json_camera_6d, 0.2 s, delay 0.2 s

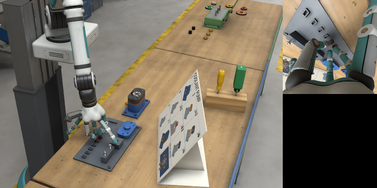R -188 168 1510, 10 86 50, 41 -49 77, 17, tips 0 -16 146, 111 -36 131, 10 13 146, -10 13 146, -112 -37 129. Base. Camera 1020, 3 -84 -55
{"arm": {"position": [-0.188, 0.168, 1.510], "rotation": [-0.905, -0.125, 0.408, 0.413, -0.490, 0.767], "gripper": 0.017, "thumb": [0.000, -0.016, 0.146], "index": [0.111, -0.036, 0.131], "middle": [0.010, 0.013, 0.146], "ring": [-0.010, 0.013, 0.146], "little": [-0.112, -0.037, 0.129]}, "base": [0.000, 0.000, 0.000]}

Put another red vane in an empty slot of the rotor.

{"arm": {"position": [-0.189, 0.181, 1.518], "rotation": [-0.912, -0.118, 0.392, 0.396, -0.496, 0.772], "gripper": 0.017, "thumb": [0.000, -0.016, 0.146], "index": [0.113, -0.036, 0.129], "middle": [0.010, 0.013, 0.146], "ring": [-0.010, 0.013, 0.146], "little": [-0.112, -0.036, 0.129]}, "base": [0.000, 0.000, 0.000]}
